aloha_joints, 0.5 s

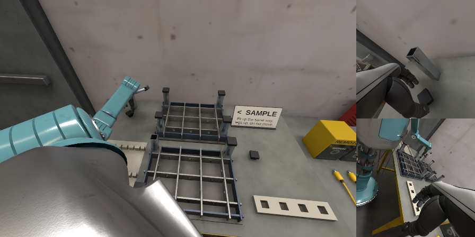R joints 98 63 -101 85 129 -71 -77, 458 -314 225, 0 0 -100, 0 100 0, 52, tips 15 13 124, 21 80 125, 4 80 125. L joints 5 45 31 70 3 -80 65, 285 748 62, 0 1 -100, 17 -99 -1, 53, tips 15 -13 124, 21 -81 125, 4 -81 125. Torso joints 401. Base. Head 51 44. Camera 91 64 611, 45 56 -70, 78 -63 0
[0.082, 0.786, 0.534, 1.220, 0.060, -1.390, 1.135, 0.56, 0.015, -0.013, 0.124, 0.021, -0.081, 0.125, 0.004, -0.081, 0.125, 1.702, 1.094, -1.767, 1.487, 2.245, -1.234, -1.338, 0.54, 0.015, 0.013, 0.124, 0.021, 0.080, 0.125, 0.004, 0.080, 0.125, 0.401, 0.000, 0.000, 0.000, 0.889, 0.769]

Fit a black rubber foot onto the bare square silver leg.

[0.100, 0.766, 0.514, 1.128, 0.052, -1.299, 1.135, 0.56, 0.015, -0.012, 0.124, 0.021, -0.082, 0.125, 0.004, -0.081, 0.125, 1.702, 1.094, -1.767, 1.487, 2.245, -1.234, -1.338, 0.54, 0.015, 0.014, 0.124, 0.021, 0.080, 0.125, 0.004, 0.080, 0.125, 0.401, 0.000, 0.000, 0.000, 0.887, 0.769]
